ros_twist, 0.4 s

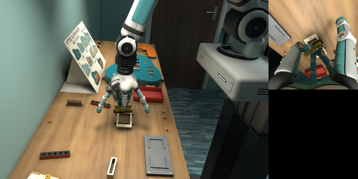R 465 -1 102, 0 1 -100, 1 -100 -1, 10, tips 0 -14 146, 93 -30 144, 7 10 146, -7 10 146, -92 -30 144. Base. Camera 527 747 600, -12 -87 -49, -99 9 7

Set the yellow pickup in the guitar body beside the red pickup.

twist: {linear: {x: -0.032, y: -0.059, z: -0.014}, angular: {x: 0.01, y: 0.00, z: -0.19}}
gripper: {position: 0.000}
thumb: {thumb_x: 0.000, thumb_y: 0.000, thumb_z: 0.000}
index: {index_x: -0.004, index_y: -0.001, index_z: 0.002}
middle: {middle_x: 0.000, middle_y: 0.000, middle_z: 0.000}
ring: {ring_x: 0.000, ring_y: 0.000, ring_z: 0.000}
little: {little_x: 0.000, little_y: 0.000, little_z: 0.000}
cmd_vel: {linear: {x: 0.000, y: 0.000}, angular: {z: 0.000}}
